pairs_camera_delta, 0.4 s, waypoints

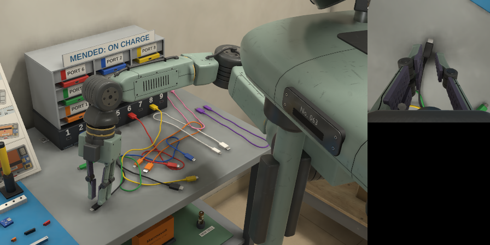R -202 166 1071, -10 94 33, -94 -20 29, 20. Base. Camera 737, 2 -85 -52

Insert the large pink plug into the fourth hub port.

position x=+31 y=-78 z=-1 rotation rx=-0.2 ry=+7.2 rz=+4.0 grip=+10 | base forward=+0 left=+0 turn_left=+0.0
